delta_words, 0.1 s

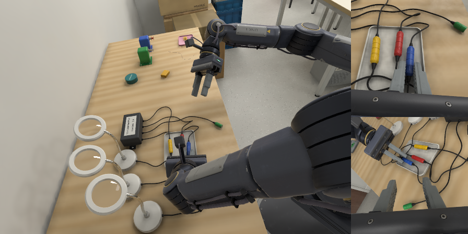R 15 456 511, -34 54 -77, -60 51 62, 42. L -41 555 334, 2 62 78, 100 1 -3, 12. Camera 576, -11 74 66, 99 15 0

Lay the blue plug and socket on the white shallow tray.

L right 0 tipaway 0 open 11
